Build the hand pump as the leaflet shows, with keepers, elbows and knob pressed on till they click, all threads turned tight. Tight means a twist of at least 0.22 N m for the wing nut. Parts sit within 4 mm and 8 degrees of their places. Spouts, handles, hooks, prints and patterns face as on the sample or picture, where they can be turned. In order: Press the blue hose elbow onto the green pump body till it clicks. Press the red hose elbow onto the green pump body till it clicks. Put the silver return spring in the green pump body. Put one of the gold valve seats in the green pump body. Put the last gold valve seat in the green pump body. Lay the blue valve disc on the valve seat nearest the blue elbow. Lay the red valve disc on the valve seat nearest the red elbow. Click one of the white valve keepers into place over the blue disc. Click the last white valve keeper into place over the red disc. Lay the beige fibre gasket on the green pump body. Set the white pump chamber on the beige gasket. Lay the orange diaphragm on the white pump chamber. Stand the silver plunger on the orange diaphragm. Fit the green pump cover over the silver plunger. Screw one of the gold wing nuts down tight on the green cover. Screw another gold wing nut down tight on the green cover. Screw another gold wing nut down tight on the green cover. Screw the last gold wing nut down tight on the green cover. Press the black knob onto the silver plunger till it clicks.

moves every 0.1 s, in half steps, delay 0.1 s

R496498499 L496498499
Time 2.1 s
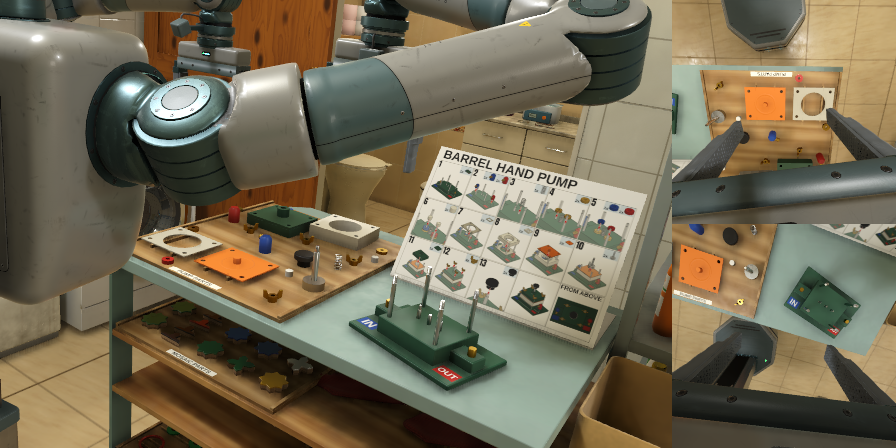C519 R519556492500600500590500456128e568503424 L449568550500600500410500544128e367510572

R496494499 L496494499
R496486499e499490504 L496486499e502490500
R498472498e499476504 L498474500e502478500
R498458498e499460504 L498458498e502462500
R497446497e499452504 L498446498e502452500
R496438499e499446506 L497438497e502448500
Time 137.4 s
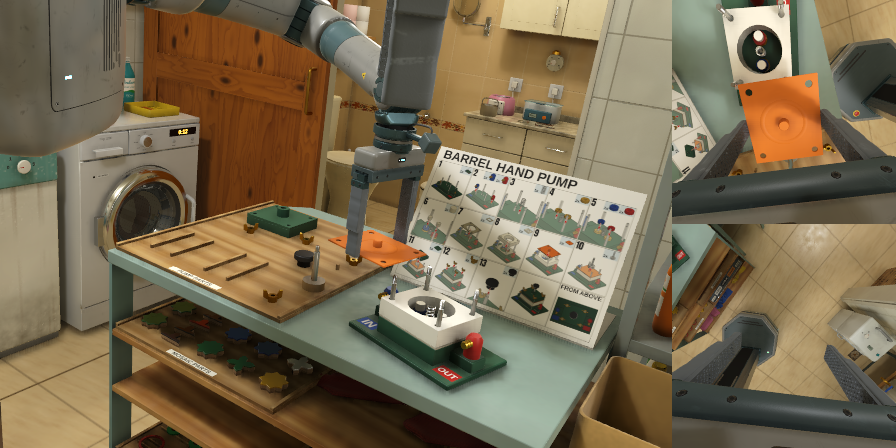C519 R510511348500600500494500400128e467457276 L532596504499600500427500432109e484507575

L613498425500510498500e597506417
L589514440500508498500
L555530463498506498500
L527536481
L507528495
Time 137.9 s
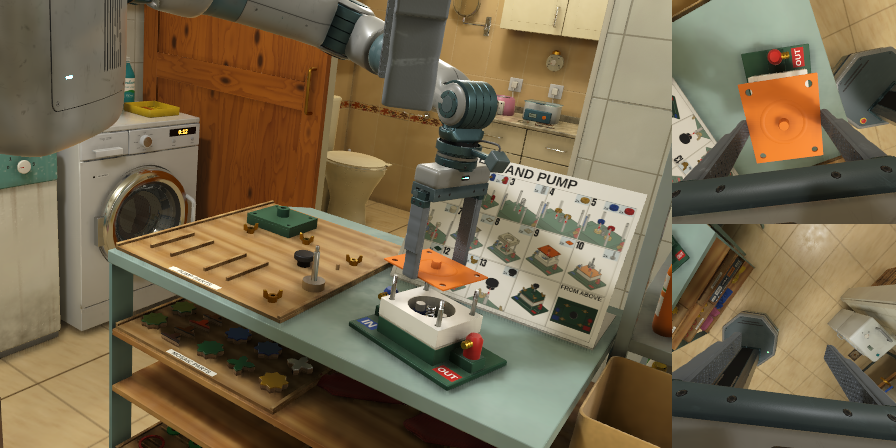C519 R510511348500600500494500400128e467457276 L553598490499600500422499437109e504509558

hold
L498504502
hold
hold
L498504500
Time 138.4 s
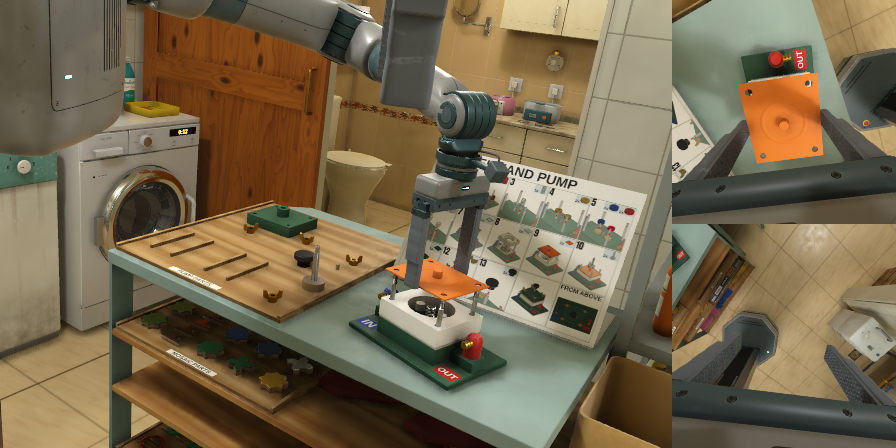C519 R510511348500600500494500400128e467457276 L553601490500600500422500437109e504512557

L498510500
L498516502
L498520502
L498528502
L498536500
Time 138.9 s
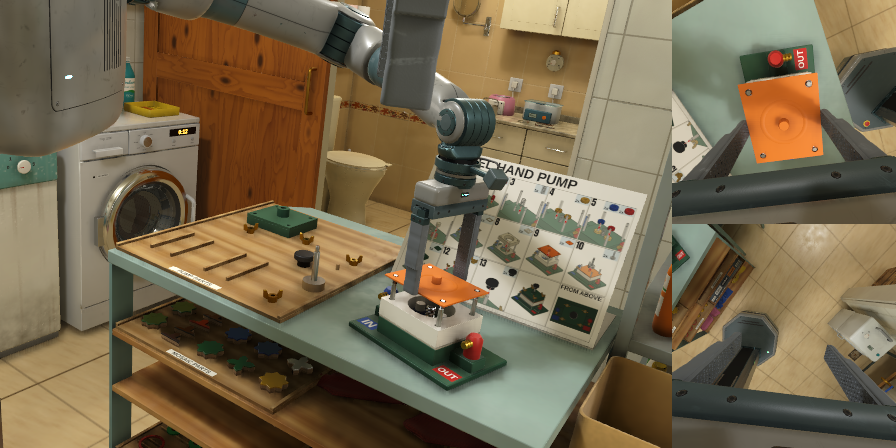C519 R510511348500600500494500400128e467457276 L554605490500600500422500437109e504513556

L498542500
L498540500
L498532502
L498524502
hold
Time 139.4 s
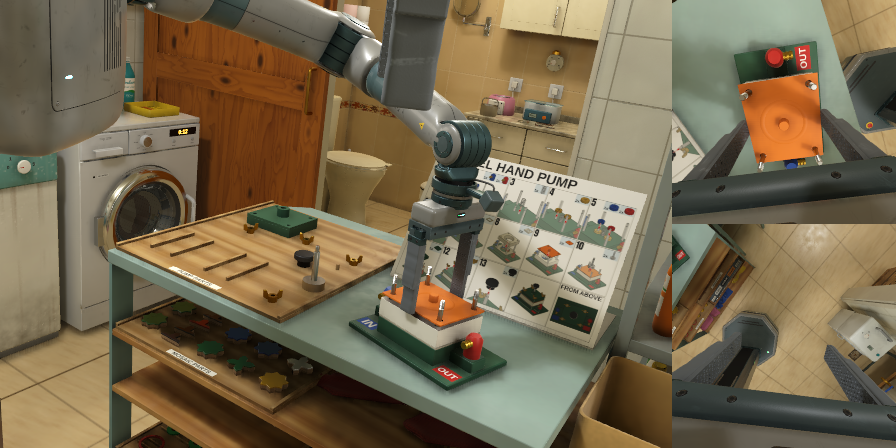C519 R510511348500600500494500400128e467457276 L554613490500600500422500437109e505517555

hold
L498504500
hold
hold
L498498500
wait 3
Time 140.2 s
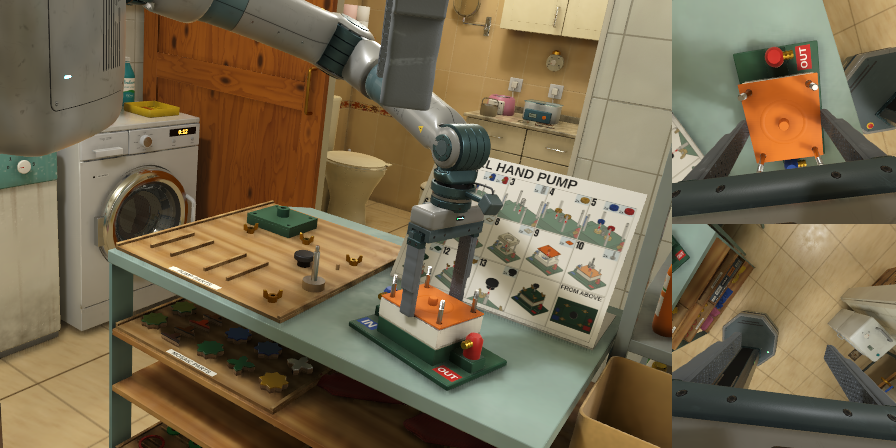C519 R510511348500600500494500400128e467457276 L554614490500600500422500437109e505518554

hold
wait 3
L498498502500500500511
hold
hold
hold
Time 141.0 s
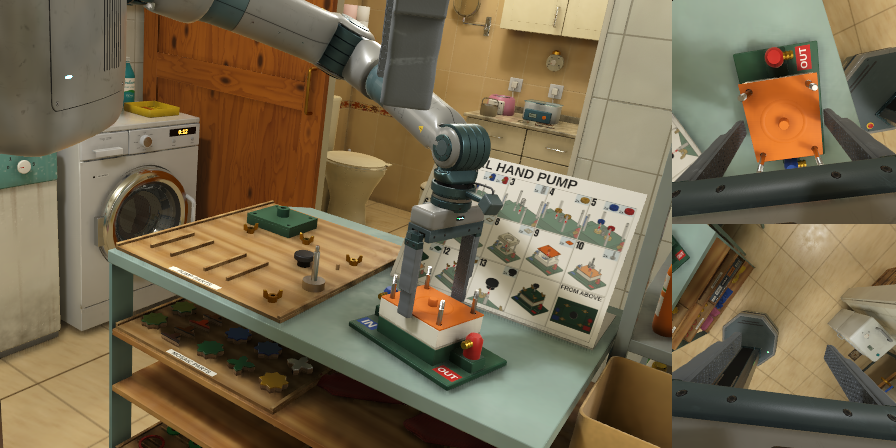C519 R510511348500600500494500400128e467457276 L554613490500600500422500437120e505518554

L498494500
L498482500
L496464501
L490430508
L477404519500498500460
L452398540500498500460
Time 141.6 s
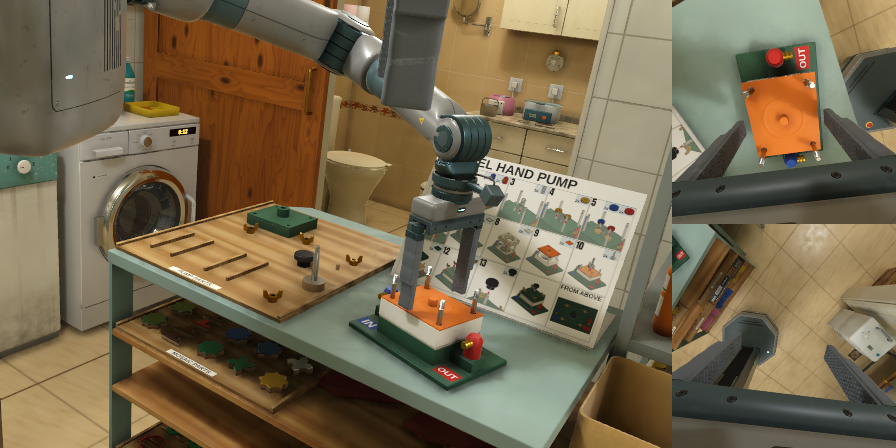C519 R510511348500600500494500400128e467457276 L553609490500600500422500437120e504516556

L426416563500496500460
L401454584500496500478
L387490600500494502500
L378516606500494502500e381486582
L377526608500494502500e374482576
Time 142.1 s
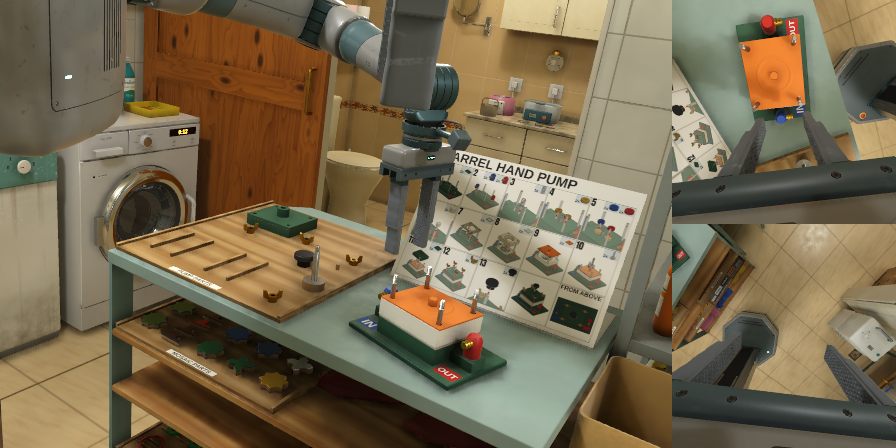C519 R510511348500600500494500400128e467457276 L538594504501600500424501435058e489507571

L377530608502494502500
L380530604502494502500
L391530594500494500500
L407528577500494500500
L437532553
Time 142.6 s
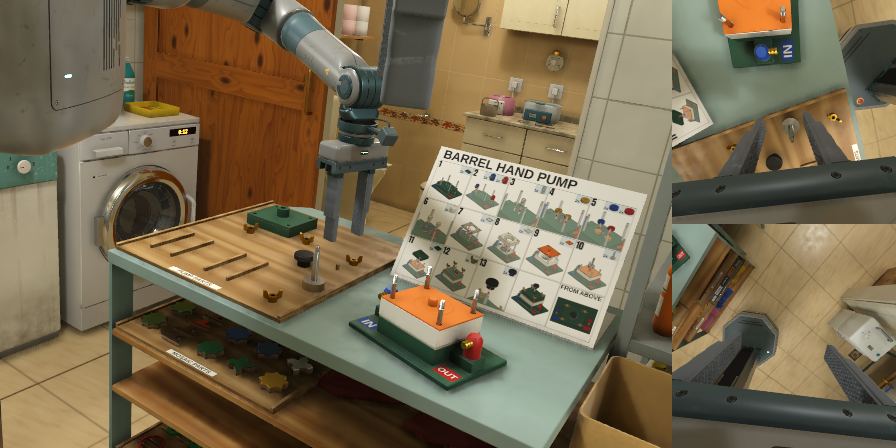C519 R510511348500600500494500400128e467457276 L513600527500600500427500432058e461503586

L463532529
L485524511
hold
hold
hold
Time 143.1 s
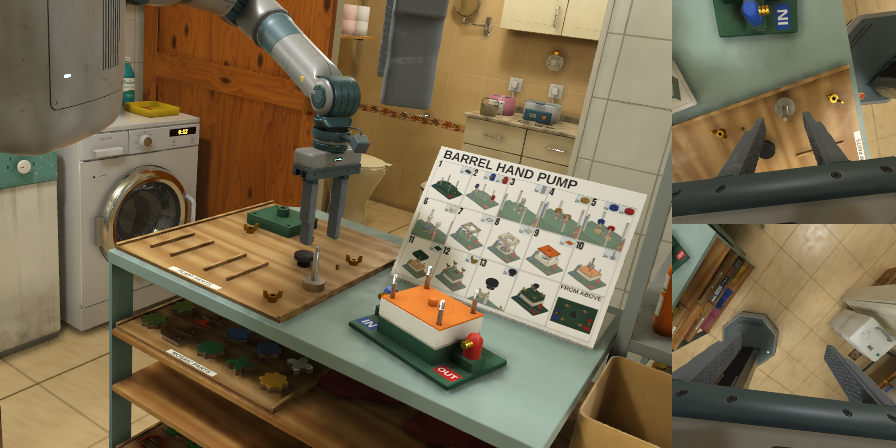C519 R510511348500600500494500400128e467457276 L505606534500600500428500430058e452502589

hold
hold
L494514501
L492534500
L492560500
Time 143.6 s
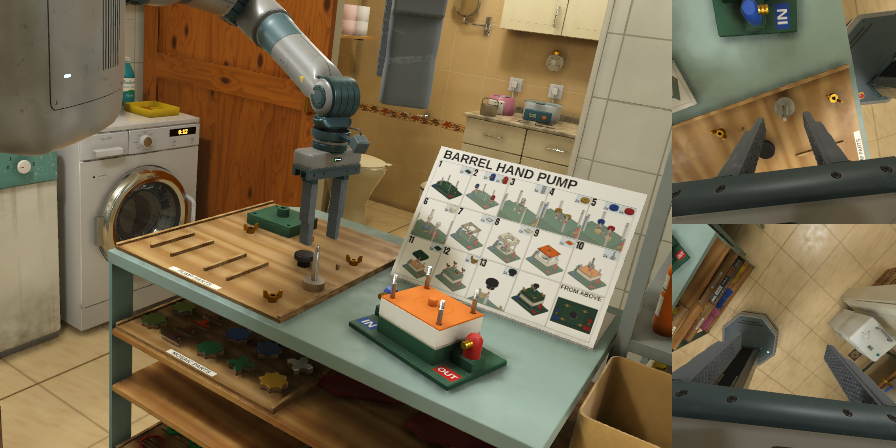C519 R510511348500600500494500400128e467457276 L505606534500600500428500430058e452502589

L496576499
L498586500
L498588500
L498574500e534530485
L498554500
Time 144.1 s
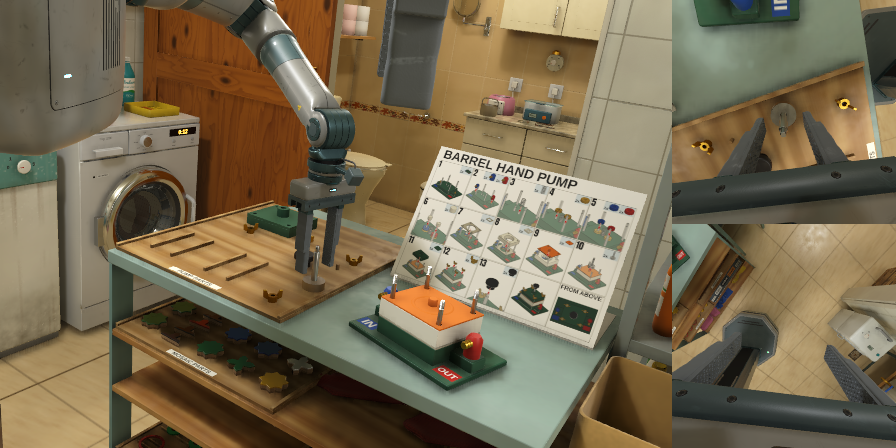C519 R510511348500600500494500400128e467457276 L504622534500600500428500431058e457508587

L498530500
L498512500500500500479
hold
hold
hold
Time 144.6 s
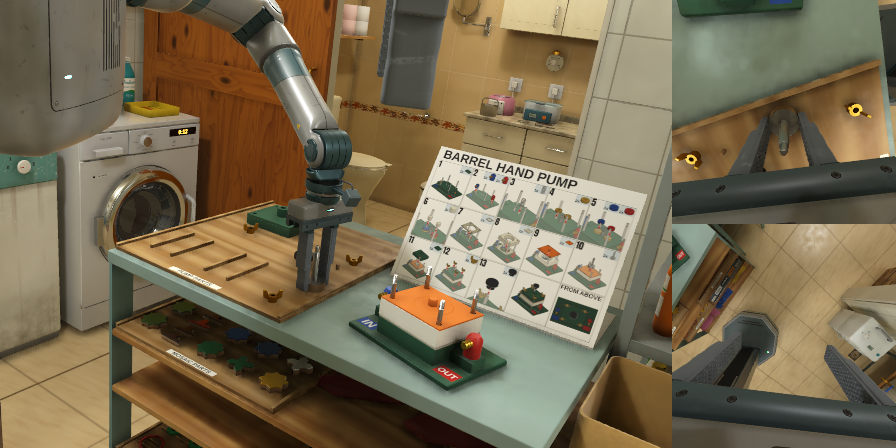C519 R510511348500600500494500400128e467457276 L504630534500600500428500430043e460511585

L498496500
L498482498500500500492
L501464496
L508432490
L520408482
L541394462
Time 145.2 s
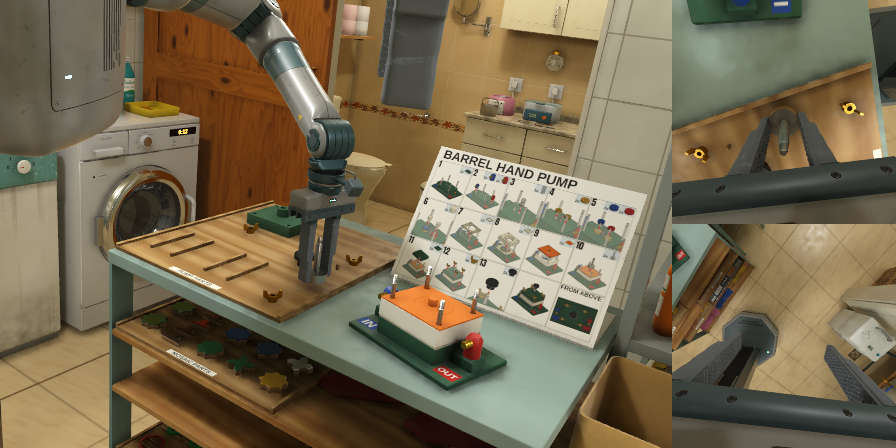C519 R510511348500600500494500400128e467457276 L505623533500600500428500430043e459509586

L565394441
L587412421
L601432408e613508452
L610450402e626508440
L613456398
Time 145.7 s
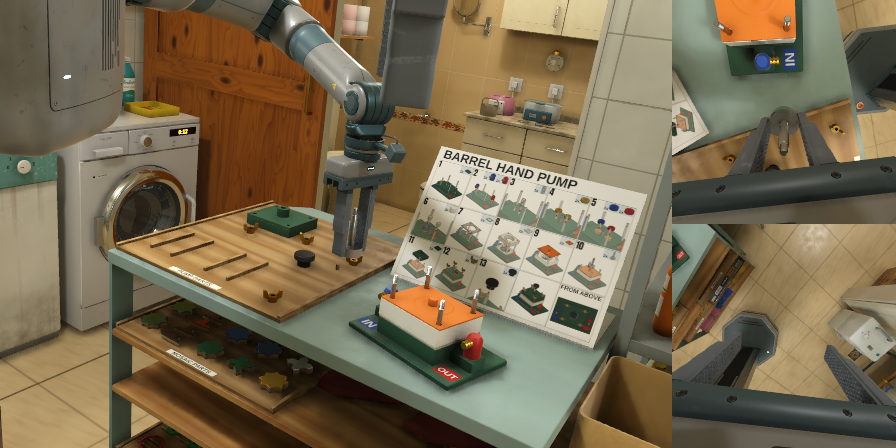C519 R510511348500600500494500400128e467457276 L521604519499600500428499430043e469507583

L611458398
L609460400
L604476404
L595494415
L572528434
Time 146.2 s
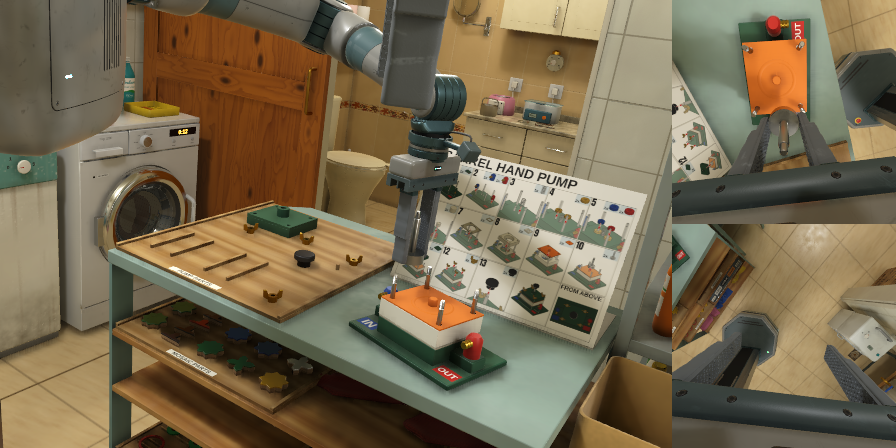C519 R510511348500600500494500400128e467457276 L545597498499600500428499430043e494509567

L549550456e550528444
L524560477
L510550492499502496500
L500530498
hold
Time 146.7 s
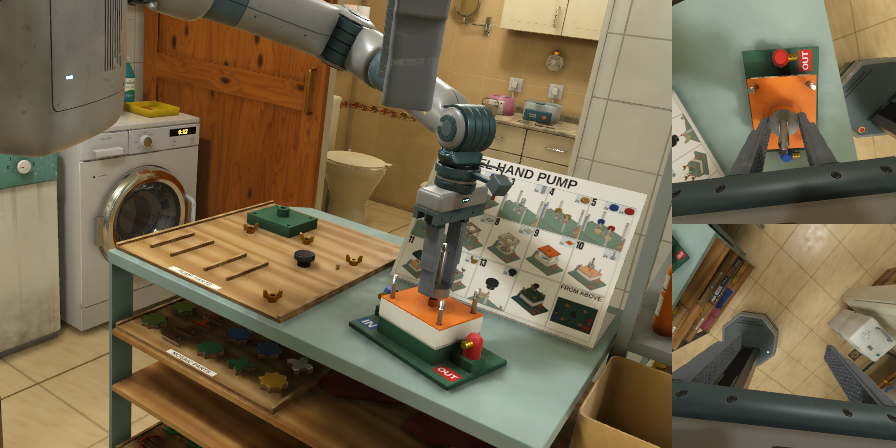C519 R510511348500600500494500400128e467457276 L554607490500600500428500431043e505514556

L498502500
hold
hold
hold
hold
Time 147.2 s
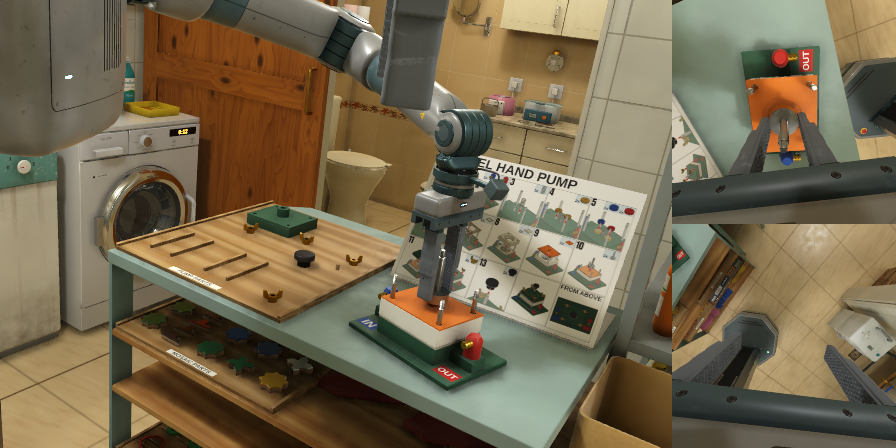C519 R510511348500600500494500400128e467457276 L554608490500600500428500431043e504515555

L498498502
hold
hold
L495494503
L495492503
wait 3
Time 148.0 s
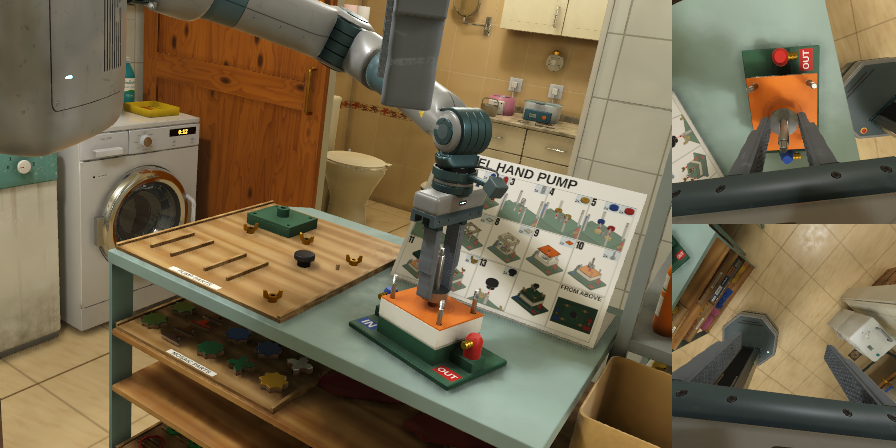C519 R510511348500600500494500400128e467457276 L553607491500600500428500431043e504515556

L498504500
L498512500
L496520499
L496522501
L496516501
hold
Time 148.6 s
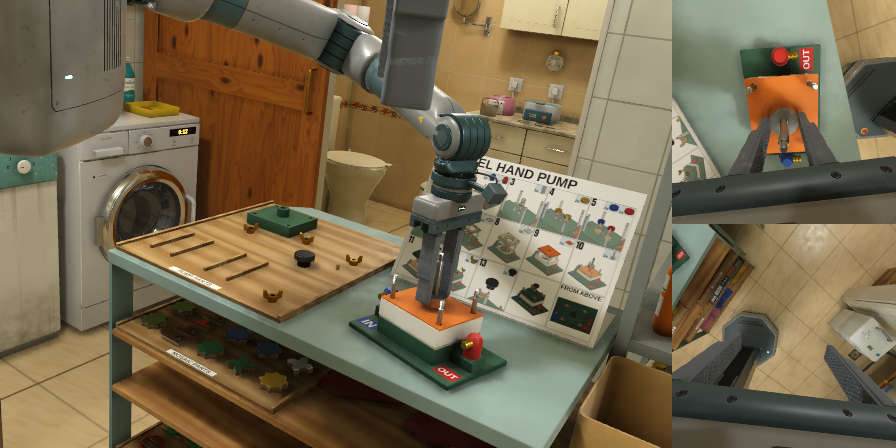C519 R510511348500600500494500400128e467457276 L553610490500600500428500431043e504516555

L498500500
hold
hold
L498502500500498502511
hold
hold
